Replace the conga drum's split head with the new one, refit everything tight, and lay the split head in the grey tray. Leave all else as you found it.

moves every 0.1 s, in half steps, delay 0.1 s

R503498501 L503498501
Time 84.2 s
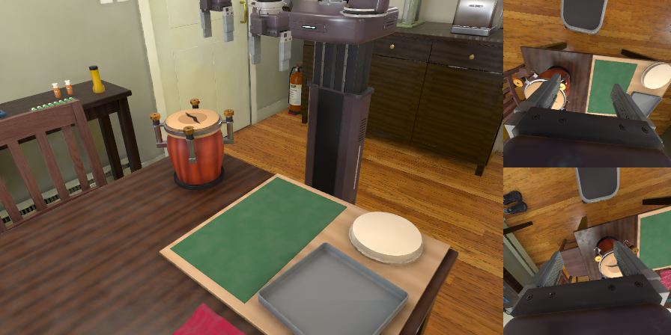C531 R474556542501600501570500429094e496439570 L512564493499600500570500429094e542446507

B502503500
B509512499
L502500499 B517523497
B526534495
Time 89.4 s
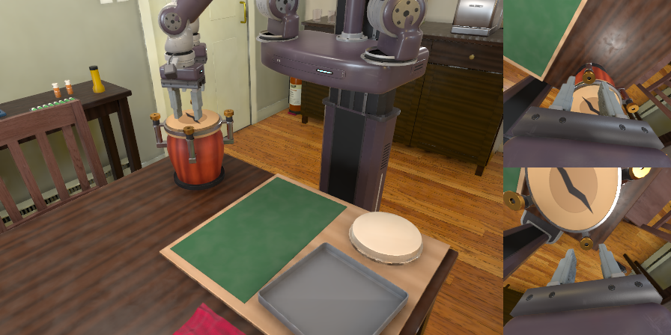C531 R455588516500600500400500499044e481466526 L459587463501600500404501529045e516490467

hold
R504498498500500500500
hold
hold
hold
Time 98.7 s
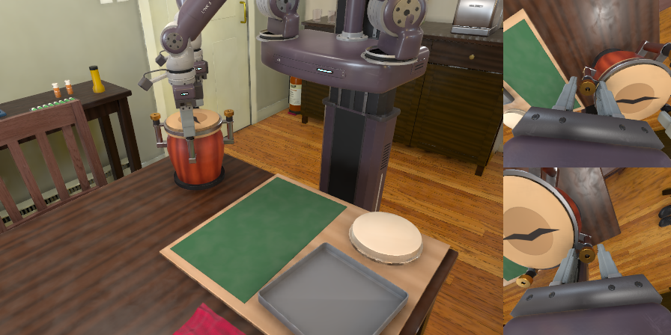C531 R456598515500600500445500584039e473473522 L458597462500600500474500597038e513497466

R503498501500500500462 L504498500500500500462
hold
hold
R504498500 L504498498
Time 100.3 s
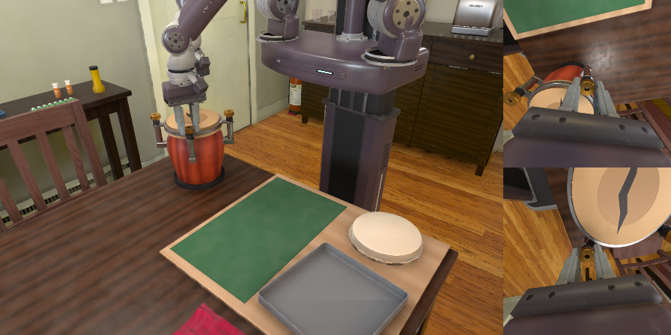C531 R456598515501600500431500428028e473473522 L458597462499600500412499453028e513497467

R502498499502376504500 L504498498501376497500
R502498499502376504500 L504498498501376497500
R502498499501374502500 L504498498499374498500
R502498499503374501500 L504498498499374498500
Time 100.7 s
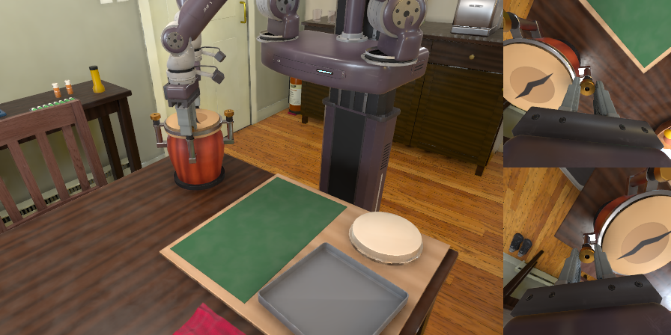C531 R456598515500600500524500403028e473473522 L458597462500600500493500400028e513497467

R502498499503374501500 L504498498500374500500
R503498501503376501500 L504498498499376498500
R502498499501374502500 L504498498499376498500
R502498499502374504500 L504498498499374498500
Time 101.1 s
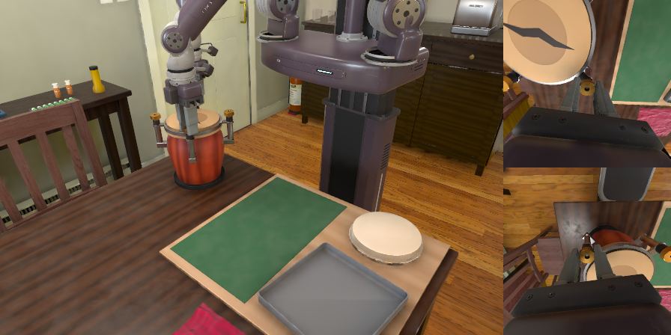C531 R456598515501600500591499459028e473473522 L458597462500600500574500432028e513497466

R502498499502374504500 L504498498497374499500
R502498499502376504500 L504498498497376499500
R502498499502376504500 L504498498499376498500
R502498499502376504500 L504498498499376498500
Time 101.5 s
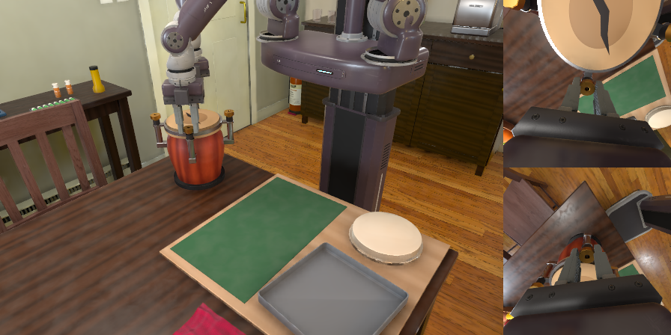C531 R456598516501600500589499546028e473473522 L458597462499600500599500516028e513497467

R502498499501374502500 L504498498499374498500
R502498499501374502500 L504498498499374498500
R502498499501384502500e504502505 L504498498499384498500e498502501
R502498499501426502500 L504498498499426498500
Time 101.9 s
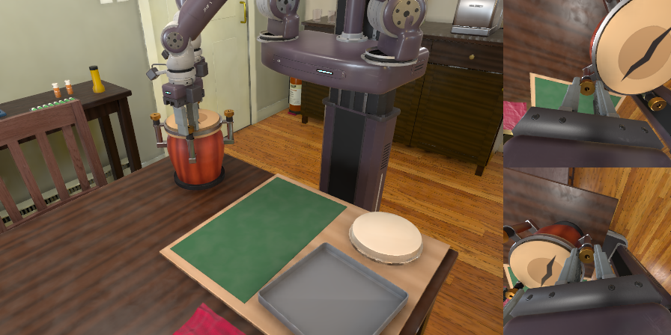C531 R456598515500600500519500598028e472473522 L458597462500600500549500587028e513497467

L504498498500470500500
hold
R503498501500500500500
hold
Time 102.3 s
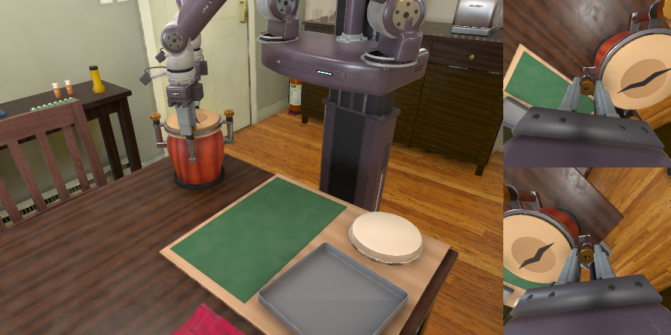C531 R456598515500600500486500599028e473473522 L458597462500600500517500599028e513497467

hold
R503498501500504500510 L504498498500506500510
R503498501500516500500 L504498498500518500500
R502498499498556501500 L504498500500558500500
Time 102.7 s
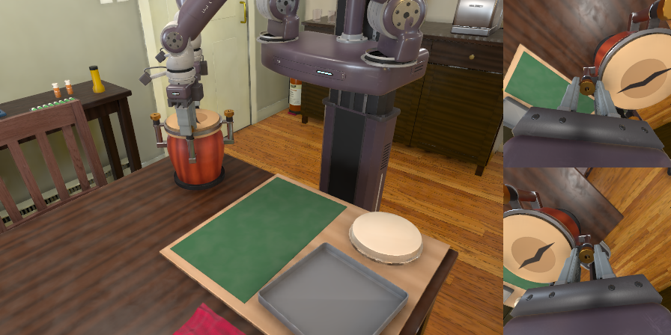C531 R456598515500600500486500599028e473473522 L458597462500600500517500598030e513497467

R504498498498598501500 L503498501500598500500
R504498500500620500500 L503498501500618500500
R504498500500622500500 L503498501503622501500
R503498501497624499500 L502498499503624501500
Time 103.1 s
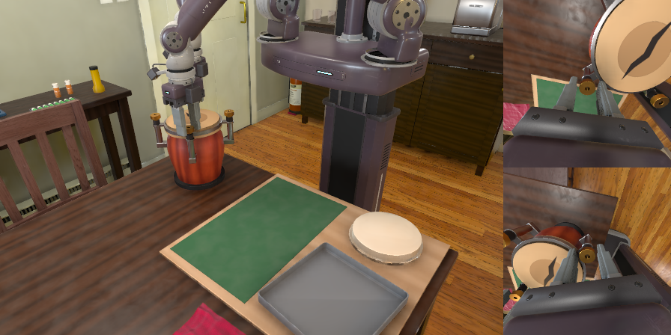C531 R456598515500600500544500590038e473473522 L458597462500600500570500571038e513497467

R502498499497626499500 L502498499501626502500
R502498499500624500500 L503498501500626500500
R504498500500622500500e501500497 L503498501500624500500e494496501
R504498500497624499500 L504498498502624499500
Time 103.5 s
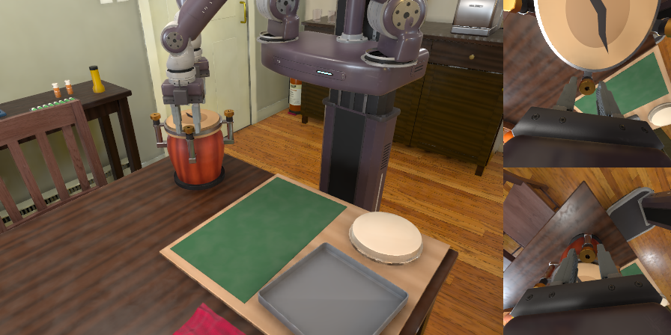C531 R456598515500600500598500522038e473473522 L458597462500600500599500490038e513497467

R502498499497624499500 L504498498502622499500
R502498499499624498500 L504498500501624502500
R502498499500624500500 L503498501501624502500
R503498501500624500500 L503498501500624500500
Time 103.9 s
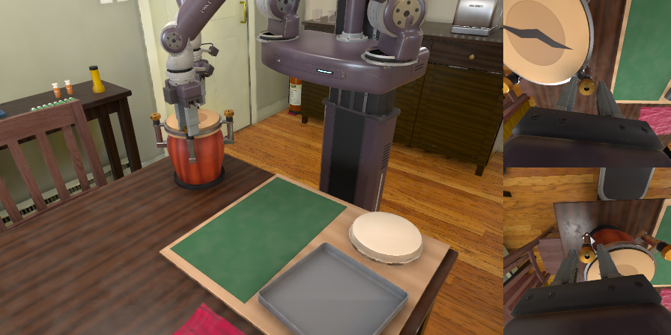C531 R456598515500600500578500438038e473473522 L458597462500600500555500416038e512496467

R504498500498624501500 L502498499500624500500
R503498501498624501500 L504498498502624499500
R503498501497624499500 L504498498502624499500
R502498499497624499500 L504498500501622502500
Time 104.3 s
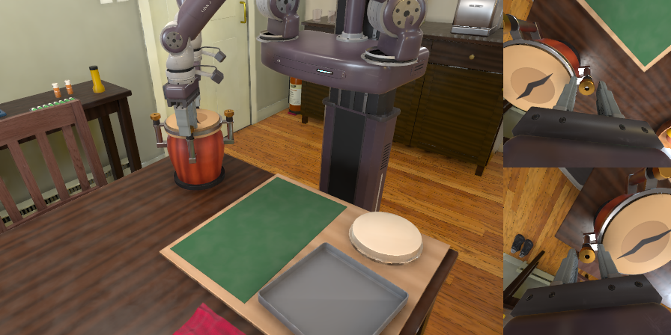C531 R456598516500600500500500400038e473473522 L458596462500600500469500405038e512497466

R504498498500624500500 L503498501501624502500
R504498498500624500500 L503498501500624500500
R502498499498624501500 L503498501500624500500
R503498501498624501500 L502498499501624502500
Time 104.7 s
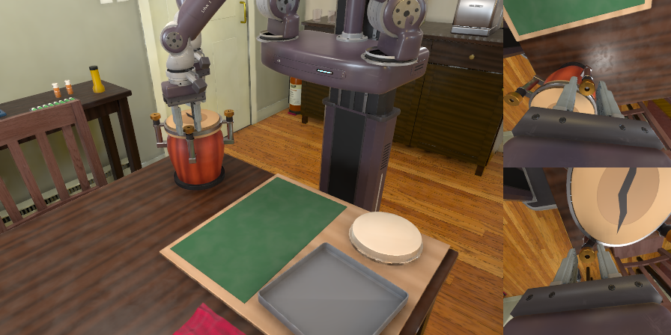C531 R456598515500600501422500437038e473473522 L458597462500600500406500465038e512497467

R503498501497624499500 L502498499501624502500
R502498499497624499500 L504498498500624500500
R502498499500624500500 L503498501502624499500
R504498500500624500500 L503498501503624501500
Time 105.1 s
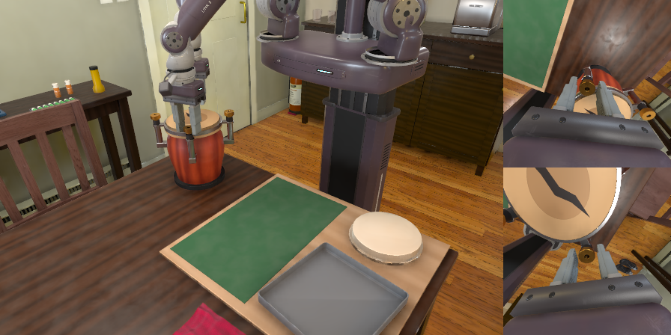C531 R456598515500600500402500521038e473473522 L458596462500600500414500551038e513497467

R504498500498614501500 L502498499501614502500
R503498501498574501500 L504498498501574502500
R502496499500530500500 L504498500500530500500
hold
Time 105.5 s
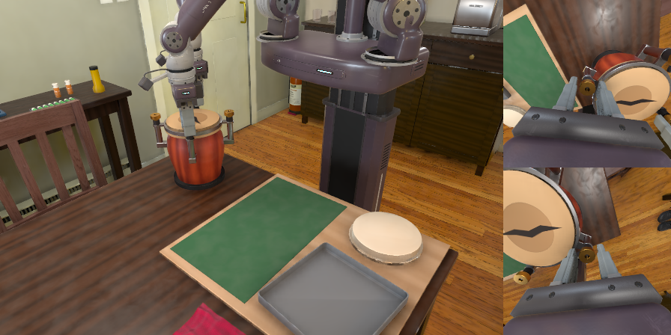C531 R456598516500600500444500583038e473473522 L458597462500600500472500596038e513497467

hold
R503500501500498500462 L502498499500498500462
hold
hold
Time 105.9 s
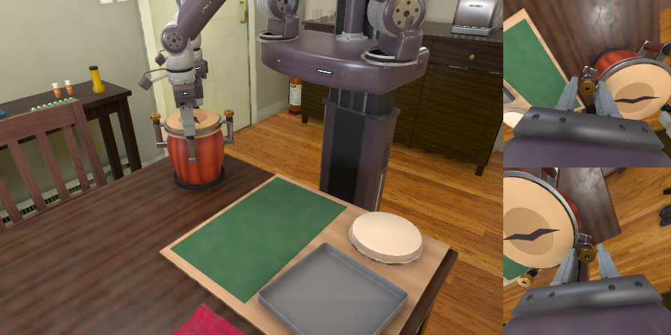C531 R456598515500600500446500584038e473473522 L458597462500600500474500597035e513497467

hold
R502498499500492500500 L502498499501492502500
R502498499501450502500 L502498499500450500500
R502496499501404502500 L502498499500404500500
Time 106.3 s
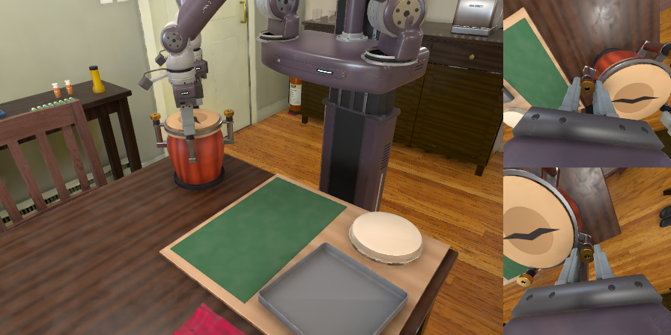C531 R456598516500600500444500583027e473473522 L458597462500600500472500596027e513497467

R502496499501380502500 L502496499498380501500
R502496499501376502500 L502496499498376501500
R502496499501376502500 L504496498498376501500
R504496498502374504500 L504496498497376499500
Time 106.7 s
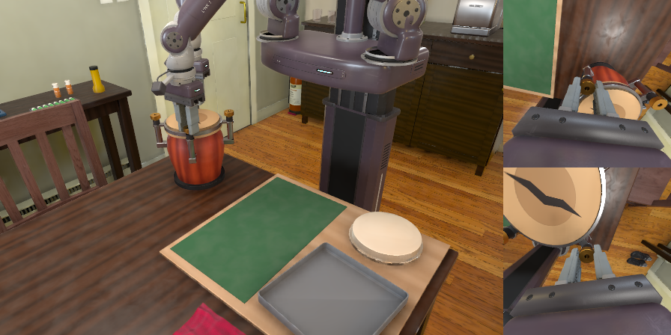C531 R456598516501600500402501520027e473473522 L458597463500600500413500550027e513497466

R504496498502374504500 L504496498499376498500
R504496498501376502500 L504496498499376498500
R504496498501376502500 L504496498499374498500
R502496499501376502500 L504496498499376498500
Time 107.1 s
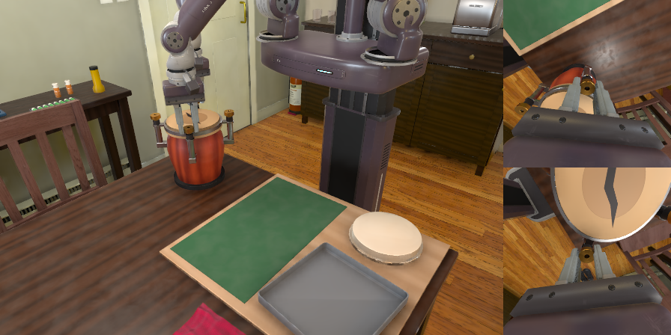C531 R456598516500600500423500436027e473473522 L458596462499600501407500463027e513496466

R502496499501374502500 L504496498499376498500
R503494501501374502500 L504494498499374498500
R503494501503374501500 L504494498499374498500
R503494501503374501500 L504494498499376498500
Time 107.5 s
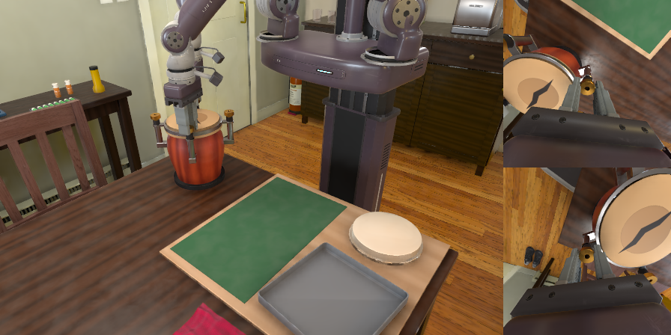C531 R456598515500600500502500400027e473473522 L458596462499600500471500404027e513496467

R503494501503376501500 L504494498499376498500
R504494500501374502500 L504494498500374500500
R504494500501374502500 L504494498500374500500
R503494501502376504500 L504494498500376500500
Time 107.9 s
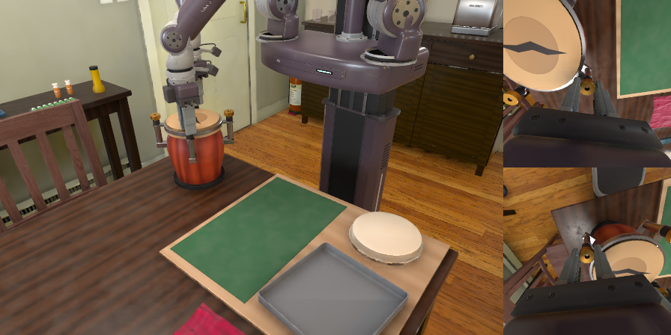C531 R456598515501600499580499440027e473473522 L458596462500600500557500418027e513497466

R503494501502376504500 L504494500498376501500
R503494501502374504500 L504494500497376499500
R504494500501374502500 L504492500499374498500
R504492500501376502500 L504492498499374498500
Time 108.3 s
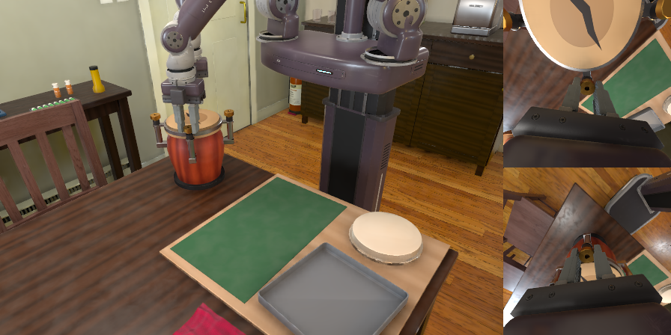C531 R456598515501600500597499525027e473473522 L458596462500600500600500493027e513496467

R503492501501376502500 L502492499499376498500
R503492501501374502500 L504492500499376498500
R503492501501374502500 L504492500497374499500
R503492501501384502500 L504492500497382499500
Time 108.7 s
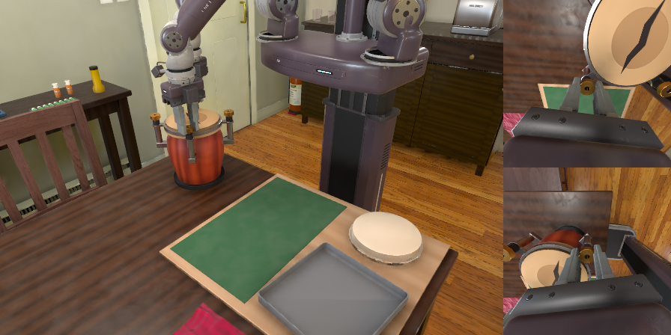C531 R456598515501600500540500591027e473472522 L458596462500600501567500574027e513496466

R503492501501426502500 L504492500500424500500
R503492501501470502500
L502492499500496500500
hold
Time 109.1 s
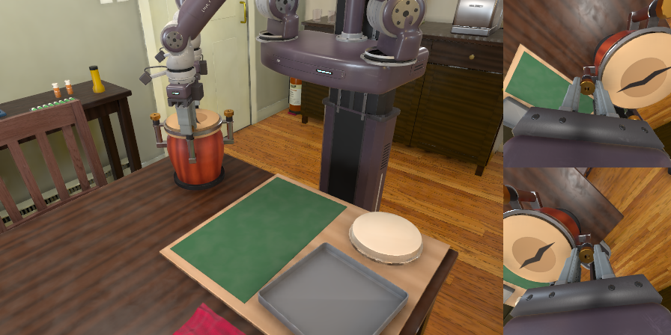C531 R456598515501600500486500599027e473472522 L458596462500600500518500598027e513496467

hold
R503492501501506502511 L504492500500504500511
R504492500499518503500 L504492500500516500500
R504494500498556501500 L506498499500556500500
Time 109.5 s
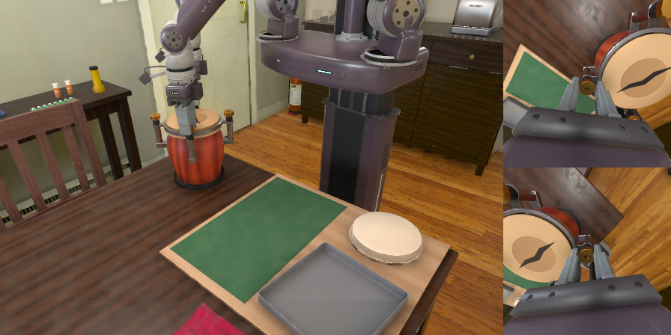C531 R456598515500600500487500599032e473472522 L458596462500600500519500598038e513496467

R503500501500596500500 L504502500500598500500
R500500500500620500500 L502502499502620499500
R502498499500624500500 L502500499502624499500
R504498500499624498500 L504498500503624501500
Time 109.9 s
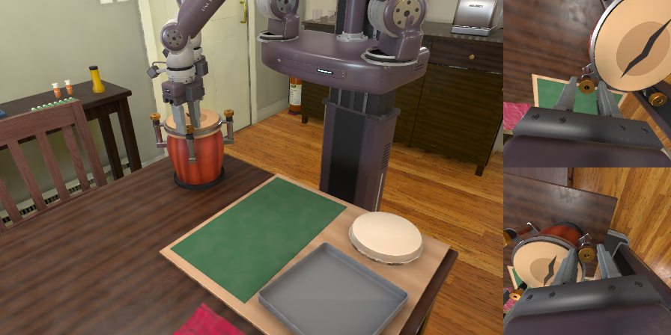C531 R456597515500600500544500590038e473472522 L458596462500600500570500571038e513497467

R504498500497624499500 L505498502501624502500
R503498501498624501500 L504498500501624502500
R503498501500624500500 L502498499500624500500
R502498499499624498500 L502498499500624500500
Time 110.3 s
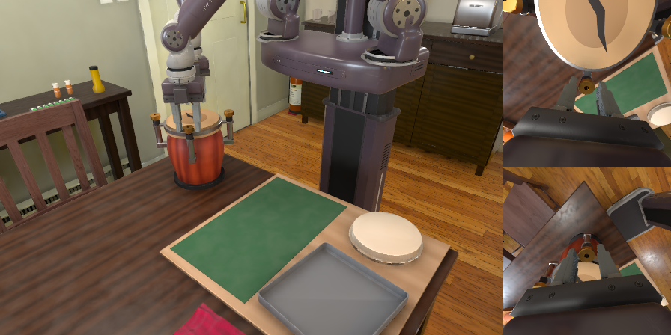C531 R456597515500600500598500522038e473472522 L458596462500600500599500490038e513496467

R504498498497624499500 L502498499502624499500
R504498500498624501500 L504498500502624499500
R503498501500624500500 L504498500501624502500
R502498499499624498500 L504500500501624502500
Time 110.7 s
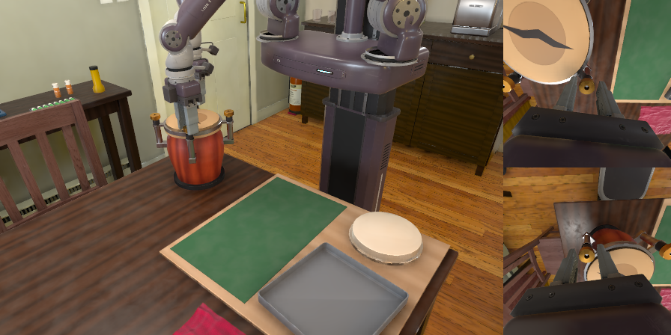C531 R456597515500600500578500438038e473472522 L458596462500600500554500416038e513497467

R502498499497624499500 L502498499500624500500
R503500501498624501500 L502498499500622500500
R503500501500624500500e505504502 L503498501500624500500e494496501
R504498498500624500500 L503498501501624502500
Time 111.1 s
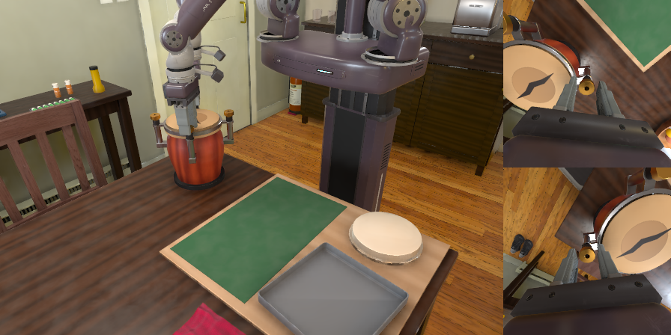C531 R456598516500600500501500400038e473472522 L458596462500600500469500405038e513497467

R504496498498624501500 L503498501503624501500
R504498500498624501500 L504498498500624500500
R503498501497624499500 L504500498500624500500
R502498499497624499500 L503498501501624502500
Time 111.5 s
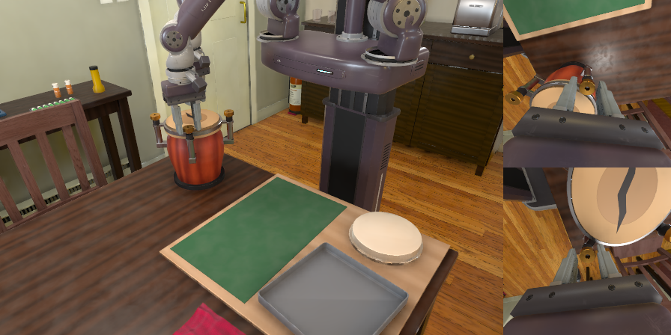C531 R456598515500600500422500437038e474473522 L458596462500600500406500465038e513496466

R502498499498624501500 L503498501501624502500
R504498500500622500500 L502498499500624500500
R504498500500624500500 L504500498500624500500
R502498499498624501500 L504498500501622502500
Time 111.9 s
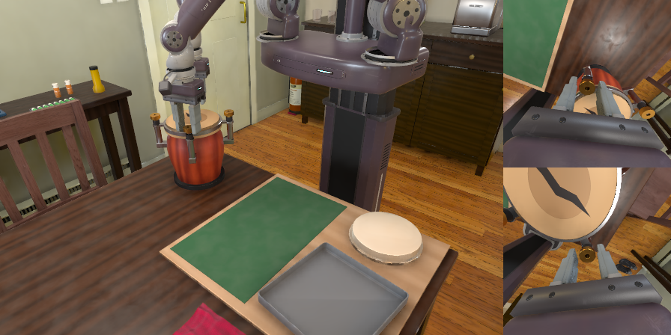C531 R456598516500600500402500521038e474473522 L458596462500600500414500551038e513496467

R502500499498616501500 L503498501501614502500
R503498501500574500500 L503498501500574500500
R503498501500528500500 L502498499500530500500
hold
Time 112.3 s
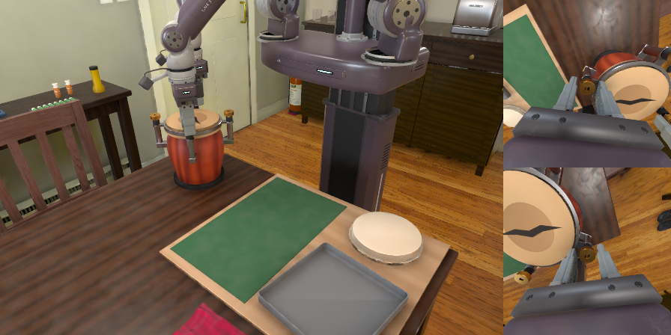C531 R456598516500600500444500583038e474473522 L458596462500600500472500596038e513496467

R504498498500500500500
L504498500
hold
R503498501500500500462 L503498501500500500462
